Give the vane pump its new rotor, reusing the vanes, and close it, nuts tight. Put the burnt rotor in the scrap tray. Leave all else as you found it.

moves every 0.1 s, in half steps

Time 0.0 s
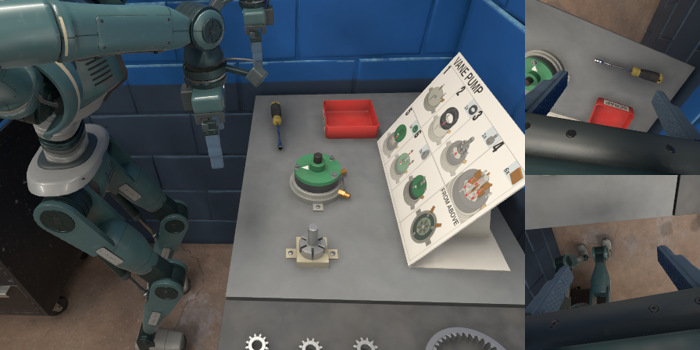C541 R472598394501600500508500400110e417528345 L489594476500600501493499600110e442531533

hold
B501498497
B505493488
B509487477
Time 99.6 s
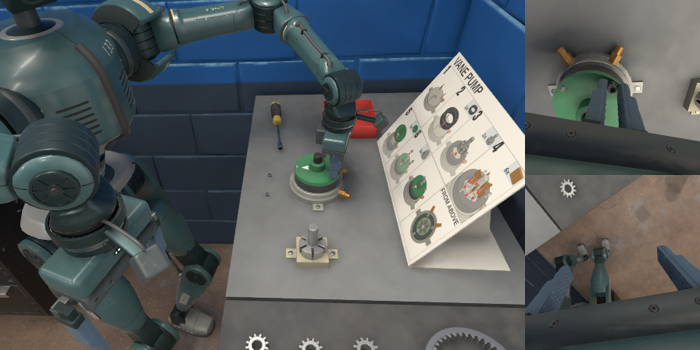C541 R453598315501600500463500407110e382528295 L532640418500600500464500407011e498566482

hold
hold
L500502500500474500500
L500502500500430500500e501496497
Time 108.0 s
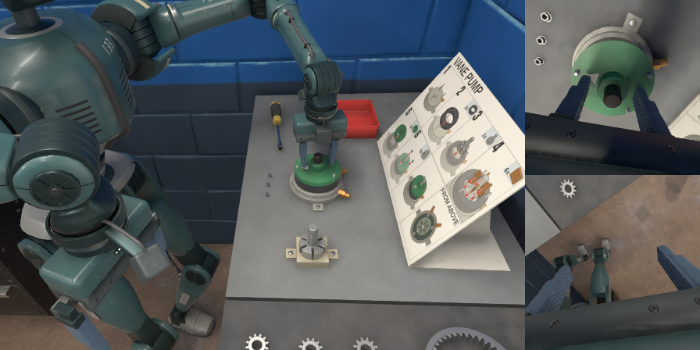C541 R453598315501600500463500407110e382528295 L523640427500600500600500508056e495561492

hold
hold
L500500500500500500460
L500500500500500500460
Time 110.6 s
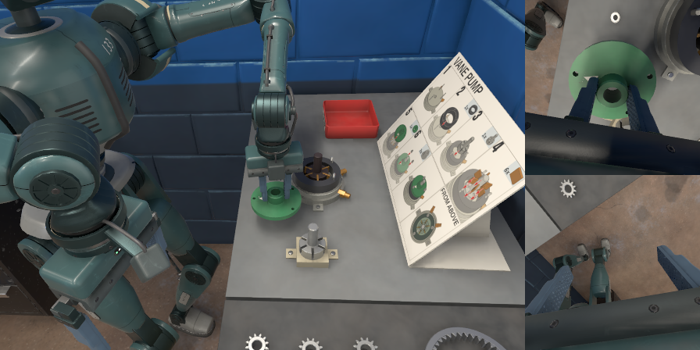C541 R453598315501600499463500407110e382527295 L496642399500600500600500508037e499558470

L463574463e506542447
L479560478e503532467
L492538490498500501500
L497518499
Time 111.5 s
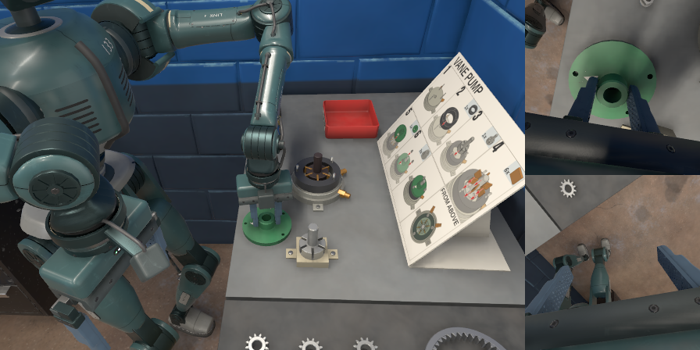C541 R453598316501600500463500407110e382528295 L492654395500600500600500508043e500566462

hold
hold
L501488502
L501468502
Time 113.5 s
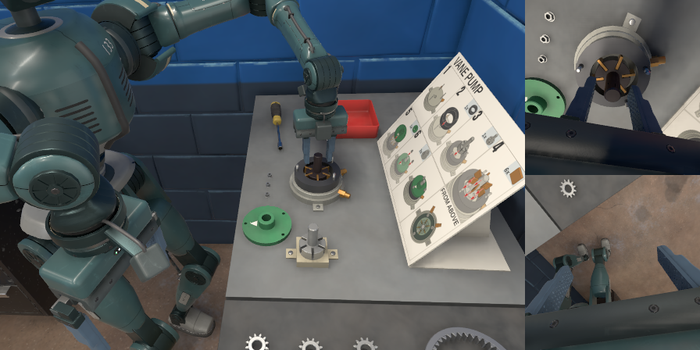C541 R453598315501600500463500407110e382528295 L523637427500600500600500508042e495560492

L500518500500500500460
L500506500500500500460
L500500500500500500460
hold
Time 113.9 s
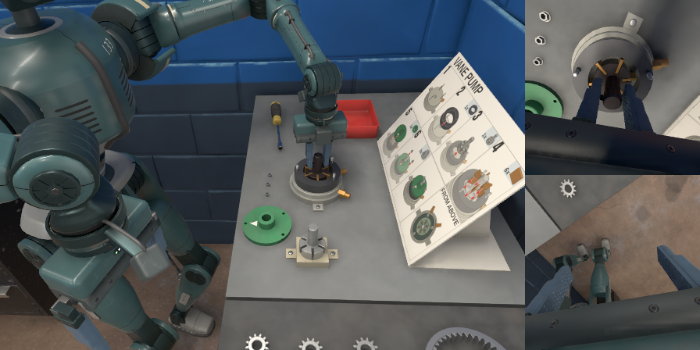C541 R453598315501600500463500407110e382528295 L523640427500600500600500508023e495561492

hold
hold
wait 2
L499492498
L499480498
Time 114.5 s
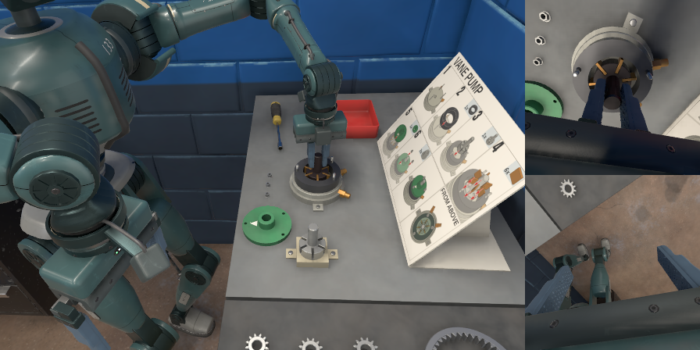C541 R453598315501600500463500407110e382528295 L523640427500600500600500508020e495561492

L499454498
L498432501e492468507
L498426501e490464508
L499430498e491470505
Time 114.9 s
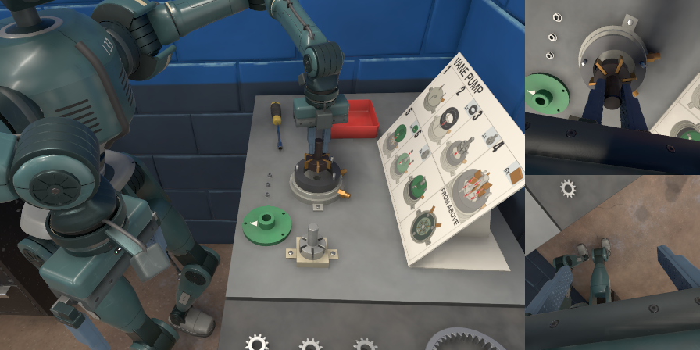C541 R453598315501600500463500407110e382528295 L523627427500600500600500509020e493555493

L495456493
L487482488
L471496472
L456496456
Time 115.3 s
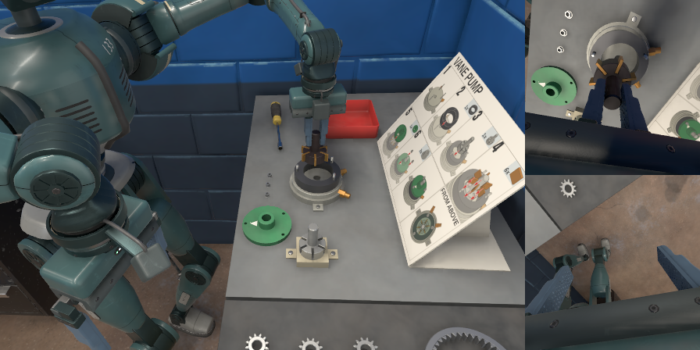C541 R453598316501600499463500407110e382528295 L520622423500600500600500509020e493553492

L440496441
L429498428e512484445
L423502424e511484432
L423508424e511490430
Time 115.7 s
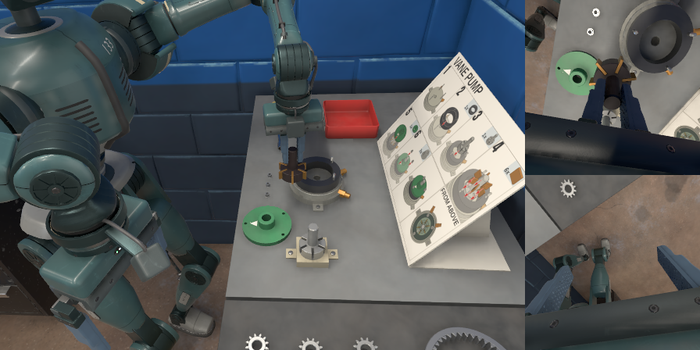C541 R453598315501600499463500407110e382528295 L505623408500600500600500509020e496550481

L433528433e511506430
L445548448e509516437
L462550465
L479536478
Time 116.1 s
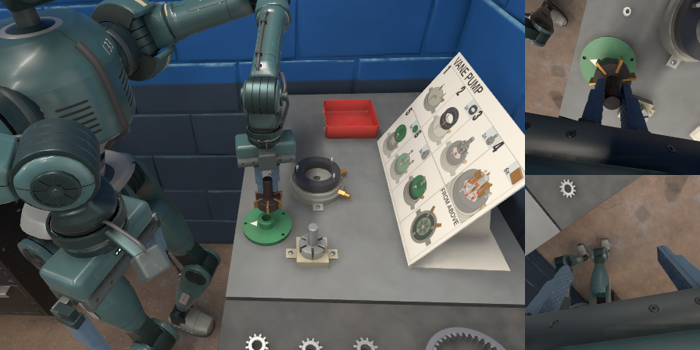C541 R453598315501600500463500407110e382528295 L493632396500600500600500509020e498553467

L490518491
hold
hold
hold
hold
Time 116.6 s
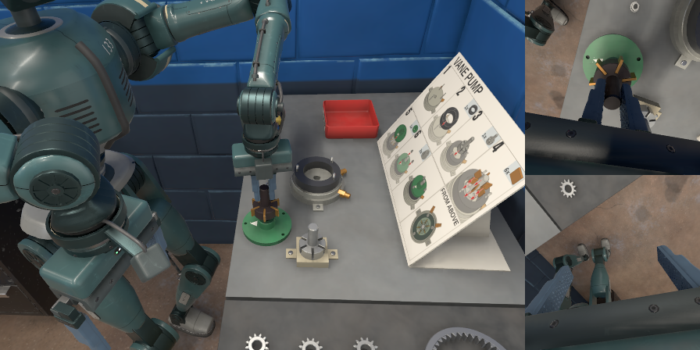C541 R453598315501600500463500407110e382528295 L492634395500600500600500508020e498555465

L500502500
L500508500
L500514500
L500516500
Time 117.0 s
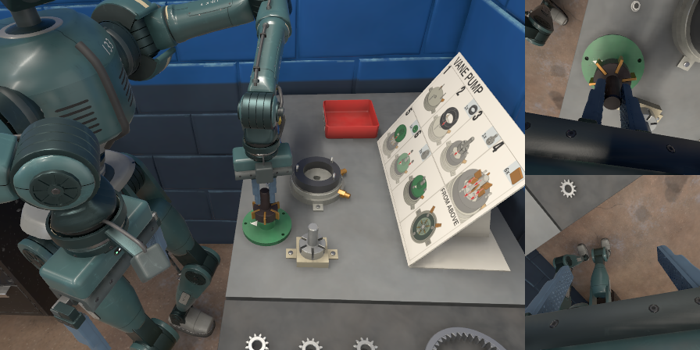C541 R453598315501600500463500407110e382528295 L492637395500600500600500508020e499556465

L500514500
L500510500
L500504500
hold
hold
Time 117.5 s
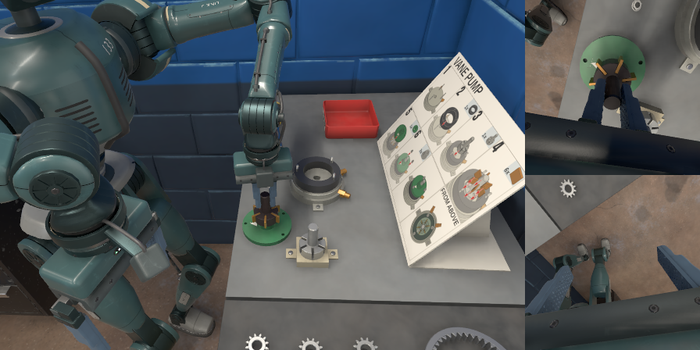C541 R453598315501600500463500407110e382528295 L492640395500600500600500508020e499557465

L500502500500500500514
hold
hold
hold
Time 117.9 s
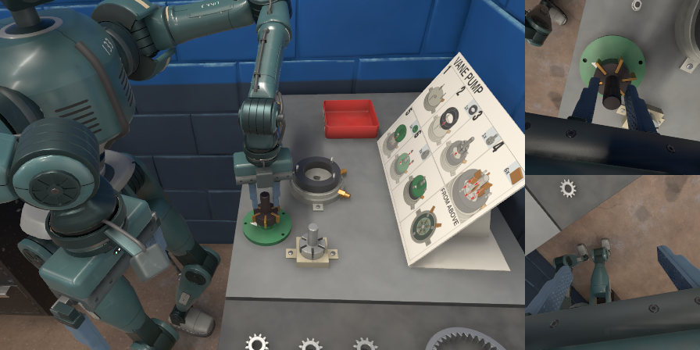C541 R453598315501600500463500407110e382528295 L492640395500600500600500509034e499558465

L500488500
L500468500
L501452502500492500500e494470507
L503448503500480500500
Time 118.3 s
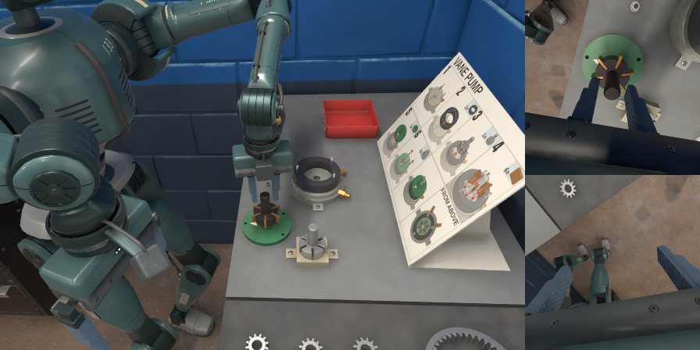C541 R453598315501600500463500407110e382528295 L492634395500600500599500511034e498554466

L508458504500460500500
L513480506501438502500
L516494509501416502484e496488506
L521500510501400502500e495484504
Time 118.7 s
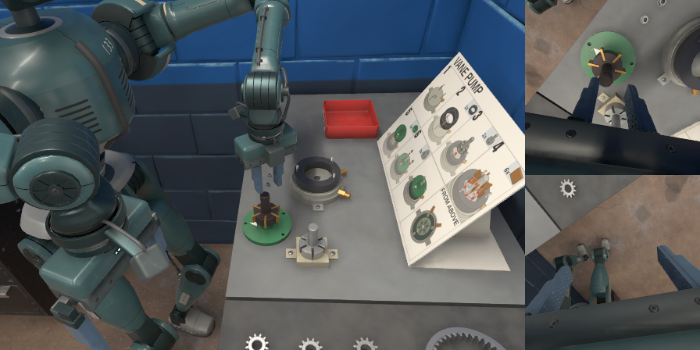C541 R453598316501600500463500407110e382528295 L495628396500600500584500553032e497550468

L521500510500390500500e495484504
L522500509500388500500e497490503
L521504510501390502500e497492503
L521510510501394502500e498492501
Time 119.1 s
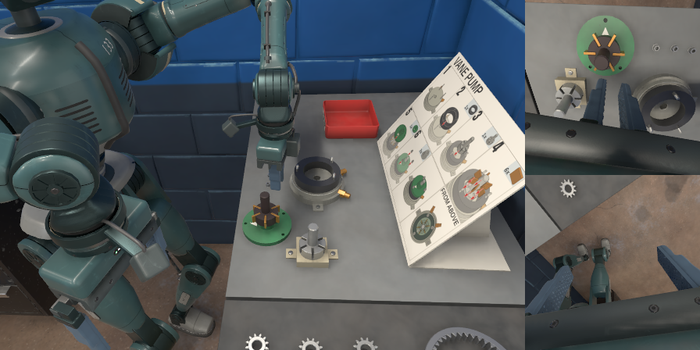C541 R453598316501600500463500407110e382528295 L499628398500600500516500599018e496547469

L518526508500408500500e501500496
L513550506500426500500
L505558502500450500500
L497548499500474500500
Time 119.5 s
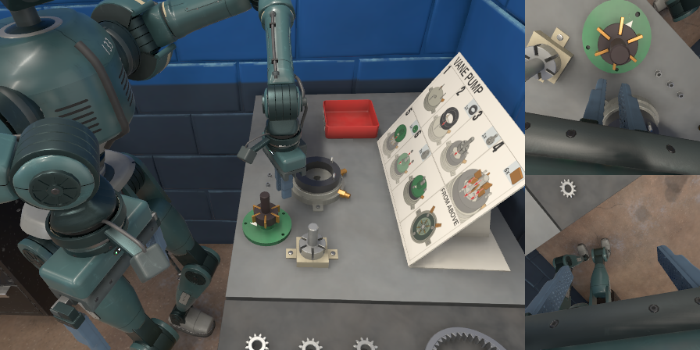C541 R453598315501600500463500407110e382528295 L502637400500600500461500592018e497550467

L495530498500490500500
L497514499
hold
hold
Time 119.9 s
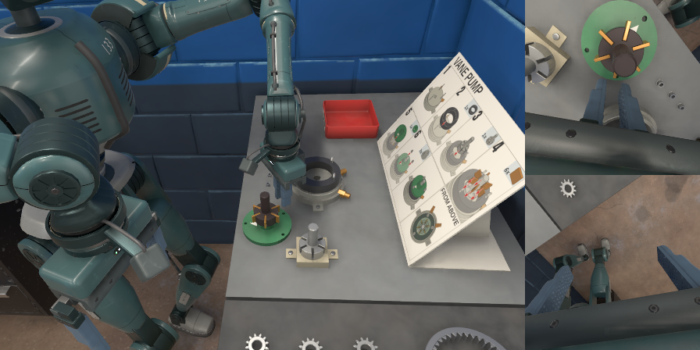C541 R453598315501600500463500407110e382527295 L502642400500600500456500590018e498552466

hold
L497506499
L497512499
L497516499
L497516499
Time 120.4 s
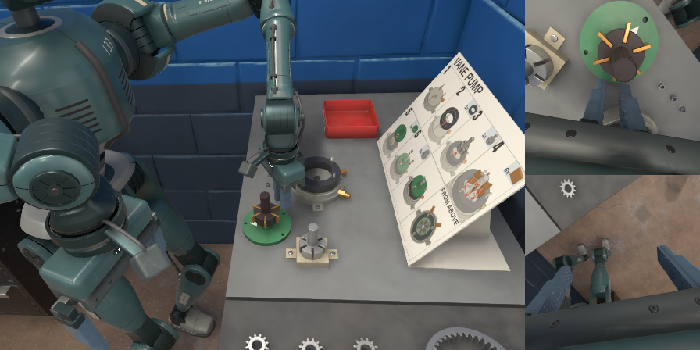C541 R453598315501600500463500407110e382527295 L501644399500600500457500590018e498553465

L497514499
L497512499
L497510499
L497510499
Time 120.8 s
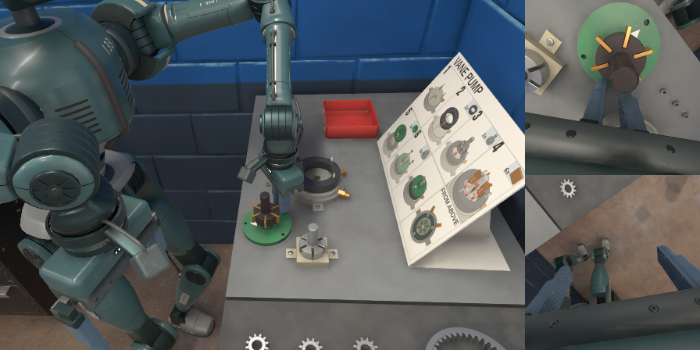C541 R453598315501600500463500407110e382527295 L500647399500600500457500590018e498555464

hold
hold
L500500500500500500482
hold
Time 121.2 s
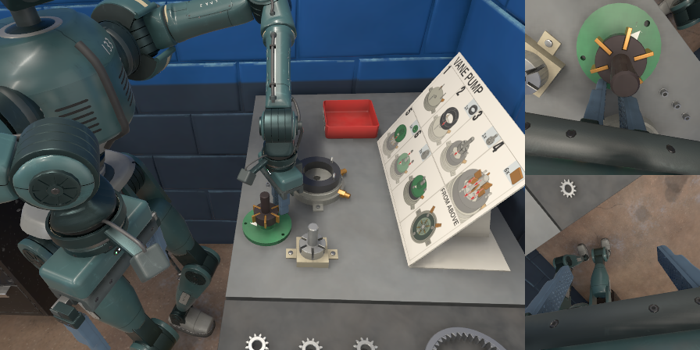C541 R453598315501600500463500407110e382527295 L500647399500600500457500590013e498555464

hold
hold
hold
hold
L508480504
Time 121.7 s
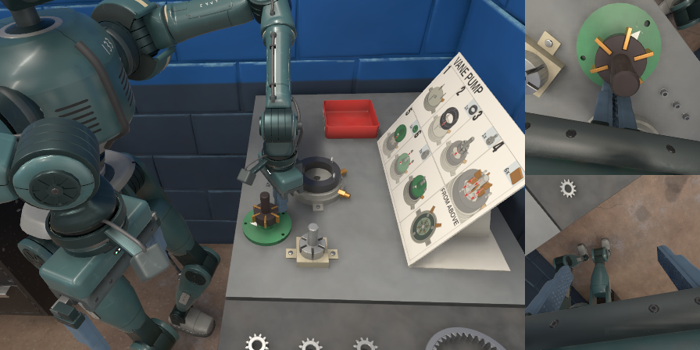C541 R453598315501600500463500407110e382527295 L500647399500600500457500590003e498555464

L515460507e495476515
L514458503500496500500
L509466497500490500500
L514480486500472500500
